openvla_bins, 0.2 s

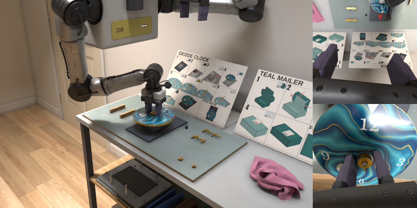R -13 32 1296, -1 91 42, 88 21 -44, 35. L 140 -336 1133, -3 93 37, -56 -33 76, 94. Base. Camera 670, 1 -91 -42

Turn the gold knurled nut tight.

128 128 128 128 69 101 95 128 128 128 128 128 128 255 128 128 128
